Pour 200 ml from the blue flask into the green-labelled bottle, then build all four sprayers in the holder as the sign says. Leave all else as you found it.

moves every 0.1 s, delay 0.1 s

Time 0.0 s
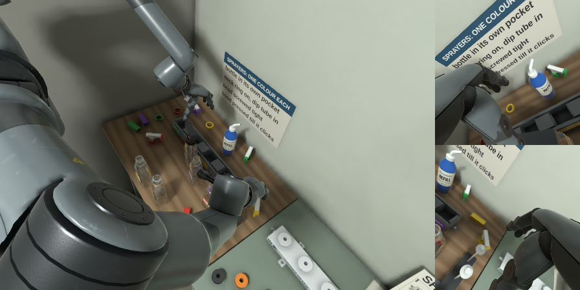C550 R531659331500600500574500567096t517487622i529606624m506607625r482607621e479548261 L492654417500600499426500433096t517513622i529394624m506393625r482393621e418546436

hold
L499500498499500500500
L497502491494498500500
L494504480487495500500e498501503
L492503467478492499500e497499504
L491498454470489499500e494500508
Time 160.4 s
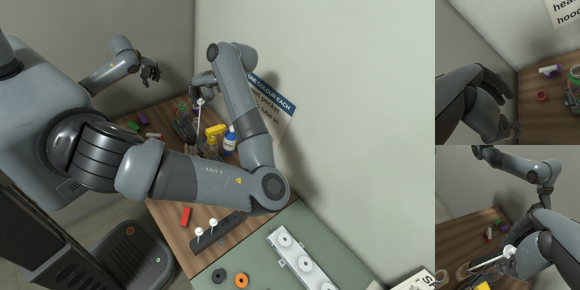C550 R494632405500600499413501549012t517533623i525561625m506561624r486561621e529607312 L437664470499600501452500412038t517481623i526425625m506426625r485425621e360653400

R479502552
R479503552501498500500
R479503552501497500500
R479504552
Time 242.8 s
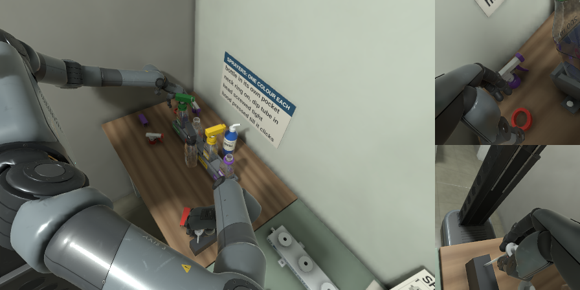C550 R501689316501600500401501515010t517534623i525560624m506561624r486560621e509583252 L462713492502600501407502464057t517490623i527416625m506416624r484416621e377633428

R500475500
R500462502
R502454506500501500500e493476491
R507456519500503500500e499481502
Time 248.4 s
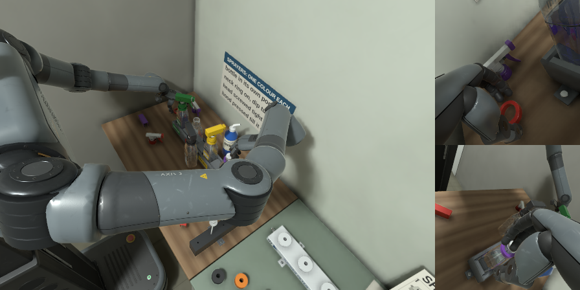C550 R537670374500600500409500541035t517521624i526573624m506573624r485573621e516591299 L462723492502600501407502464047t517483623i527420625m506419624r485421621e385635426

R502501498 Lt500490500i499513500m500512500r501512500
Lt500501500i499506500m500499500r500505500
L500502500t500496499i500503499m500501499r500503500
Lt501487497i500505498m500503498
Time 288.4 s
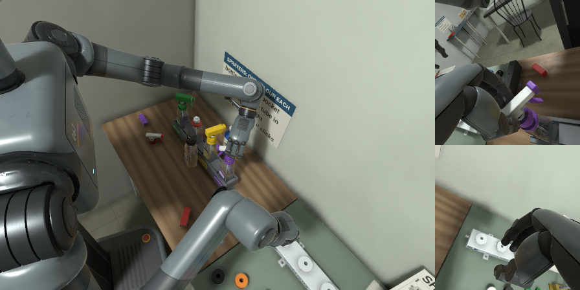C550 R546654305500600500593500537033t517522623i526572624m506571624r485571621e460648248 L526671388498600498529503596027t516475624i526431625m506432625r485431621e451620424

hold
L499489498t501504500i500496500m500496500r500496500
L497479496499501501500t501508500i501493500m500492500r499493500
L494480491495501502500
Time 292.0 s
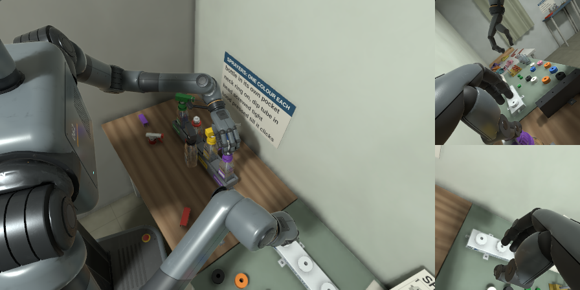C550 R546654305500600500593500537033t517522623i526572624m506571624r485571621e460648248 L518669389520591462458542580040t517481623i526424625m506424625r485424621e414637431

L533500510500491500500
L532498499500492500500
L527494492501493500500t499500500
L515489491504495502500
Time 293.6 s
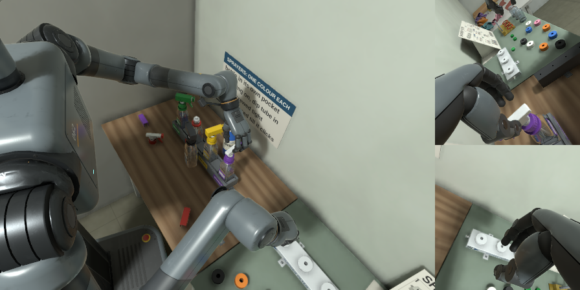C550 R546654305500600500593500537033t517522623i526572624m506571624r485571621e460648248 L525665389500600499439500579033t517478623i526429625m506429625r485430621e428628435

Lt499500500i500501500m500501500
L500501500t500493499i500504499m500503499
L500504500500498499500t500503501i500498500m500499500
L500507500501496499500i500498501
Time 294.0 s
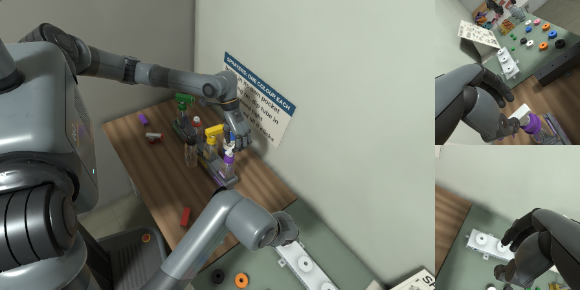C550 R546654305500600500593500537033t517522623i526572624m506571624r485571621e460648248 L525665389499600499439500579026t517474623i525432624m506431624r485430621e428628435

L499510500501494500500
L500512500500494500500t500499500i500501500m500502500r500503500
L500513500t500496499m500501500
L500513500t501485497i499508498m500503499
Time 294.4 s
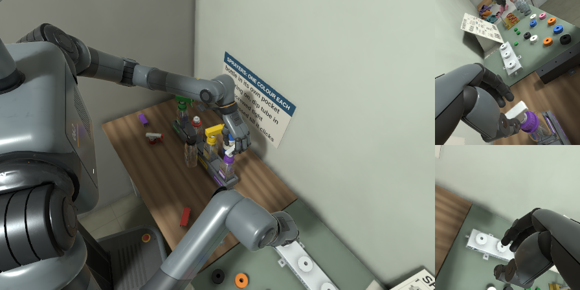C550 R546654305500600500593500537033t517522623i526572624m506571624r485571621e460648248 L525669389500600500433500574029t517476623i526430625m506431624r485431621e426630434

L500508500t500499500i500501500m500499500
L500503500t501490498i500506499m500503500
Lt501490497i499507498m500504499r500504500
Lt501485496i499509498m500506499r500505500
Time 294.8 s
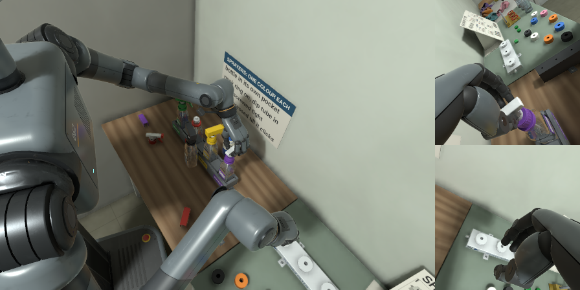C550 R546654305500600500593500537033t517522623i526572624m506571624r485571621e460648248 L525672389500600500433500574018t517468622i525435624m506432624r486433621e426631433

Lt503477491i499515495m500507498
Lt504473487i499518493m500508497r500506498
L500500500501499500500t504471486i498520493m500510497r501507498
hold
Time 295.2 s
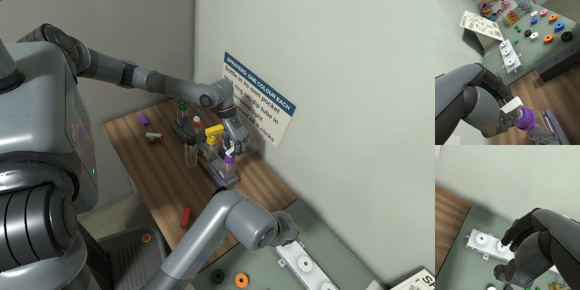C550 R546654305500600500593500537033t517522623i526572624m506571624r485571621e460648248 L525672389500600500433500574012t517464622i525436624m506436623r486436622e426631433

L499500500500500500500i498521492
L500500500
L500500500t504470485
hold
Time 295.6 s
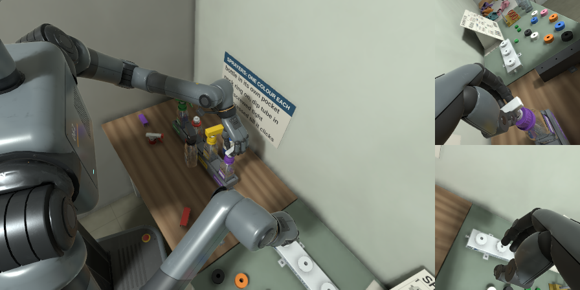C550 R546654305500600500593500537033t517522623i526572624m506571624r485571621e460648248 L525672389500600500432500573011t517465622i525437624m506437624r486437621e426631433

hold
hold
L501500500
hold
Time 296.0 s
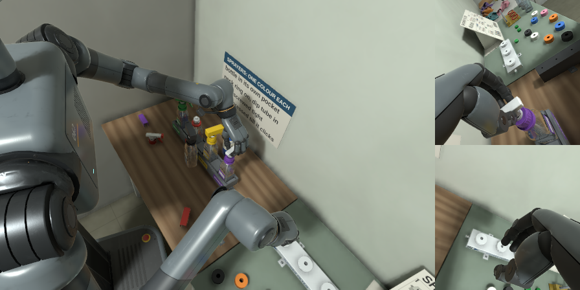C550 R546654305500600500593500537033t517522623i526572624m506571624r485571621e460648248 L525672388500600500432500573011t517464622i525436624m506437624r486437621e426631433

hold
hold
L500501500500509500500
L500501500500517500500
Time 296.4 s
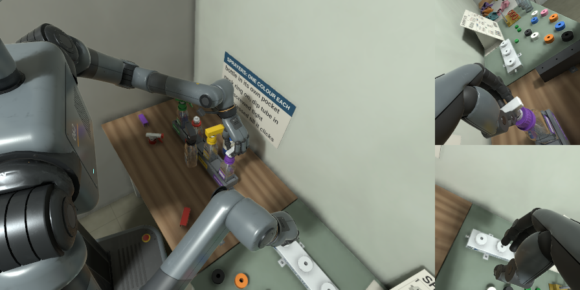C550 R546654305500600500593500537033t517522623i526572624m506571624r485571621e460648248 L525672388500600500432500573011t517464622i525436624m506437624r486437621e426631433

L500500500500521500500
L500500500500521500500
L500500500500521500500
L500500500501521500500
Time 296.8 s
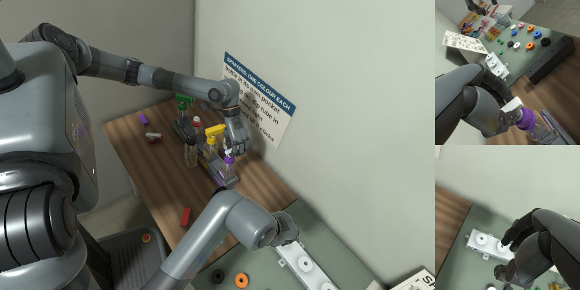C550 R546654305500600500593500537033t517522623i526572624m506571624r485571621e460648248 L525672388500600500455500589011t517464622i525436624m506437624r486437621e431628433

L500500500501521500500
L500500500500521500500
L500500500500521500500
L500500499500521500500
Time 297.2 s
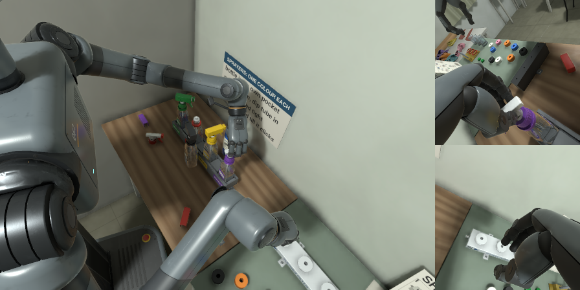C550 R546654305500600500593500537033t517522623i526572624m506571624r485571621e460648248 L525672389501600500485500599011t518464622i525436624m506437624r486439621e439624432

L499500499500521500500
L499500499501522500500
L499500499501522500500m500506497r500503499
L499500499500521501500
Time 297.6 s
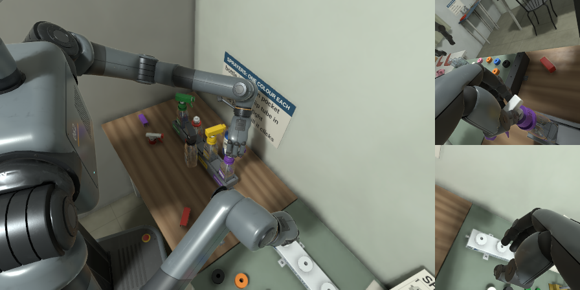C550 R546654305500600500593500537033t517522623i526572624m506571624r485571621e460648248 L525672389501600500516500599011t521465622i525434624m506439623r486443620e446621428

L498500500500516501500t498471486i498524491m500504498
L498500500501511500500i498524491m500503499r500499500
L498500500501509500500
L498501500501509500500t495470485i498522491m500501499
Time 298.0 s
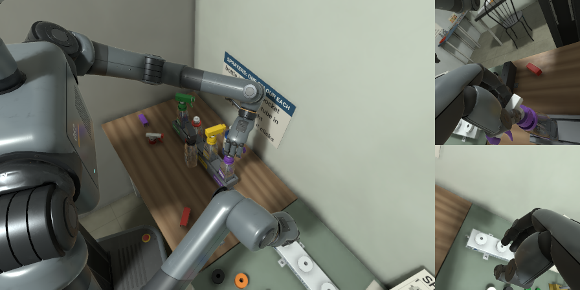C550 R547654305500600500593500537033t517522623i526572624m506571624r485571621e460648248 L525672388500600500537500593011t524465622i525434625m506441622r487445619e452618425

L498501499501509500500t494470485r500501500
L498500499501509500500
L498500499500509500500t493470485i498523492m500501500
L498500499500509500500
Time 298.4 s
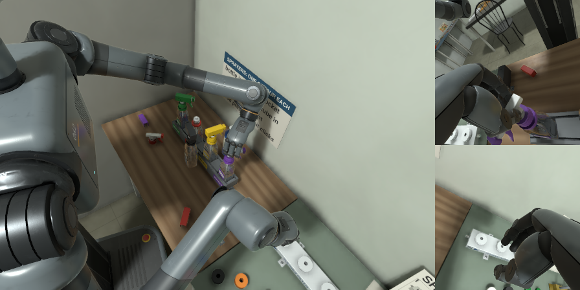C550 R547654305500600500593500537033t517522623i526572624m506571624r485571621e460648248 L525672389500600500547500588011t524465622i525433625m506442622r487444619e454617423

L499499500500499500500t492470485r500499501
hold
Lt491471485r500498501
Lt491471485r500497501
